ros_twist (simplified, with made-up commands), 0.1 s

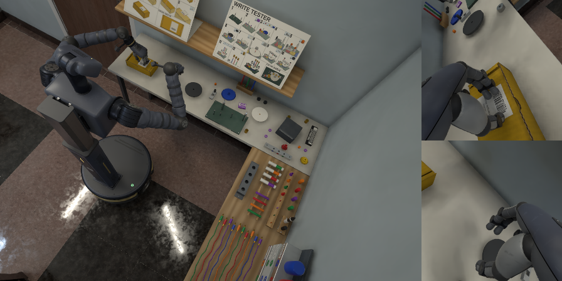R 502 -229 961, 0 0 -100, 99 17 0, 52, tips 15 13 125, 24 80 126, 6 80 125, -10 40 66, -22 40 59. L 550 43 873, 8 1 -100, -4 100 0, 29, tips 15 -25 124, 23 -69 125, 6 -69 125, -10 -40 66, -22 -39 59. Base. Camera -409 -750 2324, 42 9 -90, 44 -89 12

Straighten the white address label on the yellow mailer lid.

right_twist: {linear: {x: 0.000, y: 0.000, z: 0.000}, angular: {x: 0.00, y: 0.00, z: 0.00}}
right_gripper: {position: 0.052}
right_thumb: {thumb_x: 0.000, thumb_y: 0.000, thumb_z: 0.000}
right_index: {index_x: 0.000, index_y: 0.000, index_z: 0.000}
right_middle: {middle_x: 0.000, middle_y: 0.000, middle_z: 0.000}
right_ring: {ring_x: 0.000, ring_y: 0.000, ring_z: 0.000}
right_little: {little_x: 0.000, little_y: 0.000, little_z: 0.000}
left_twist: {linear: {x: -0.006, y: -0.011, z: -0.056}, angular: {x: 0.00, y: 0.00, z: 0.00}}
left_gripper: {position: 0.029}
left_thumb: {thumb_x: 0.000, thumb_y: 0.000, thumb_z: 0.000}
left_index: {index_x: 0.000, index_y: 0.000, index_z: 0.000}
left_middle: {middle_x: 0.000, middle_y: 0.000, middle_z: 0.000}
left_ring: {ring_x: 0.000, ring_y: 0.000, ring_z: 0.000}
left_little: {little_x: 0.000, little_y: 0.000, little_z: 0.000}
cmd_vel: {linear: {x: 0.000, y: 0.000}, angular: {z: 0.00}}
